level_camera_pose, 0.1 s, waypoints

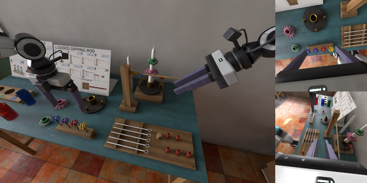R 154 282 325, -69 70 17, 23 -1 97, 32. L -302 383 318, 0 100 0, 98 0 -22, 128. Base. Camera 553, 0 68 73, 100 0 0
R538571331431570517523499597032 L424596330500600500598500478128 B500500500

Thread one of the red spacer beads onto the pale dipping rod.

R542574325431570516523500597032
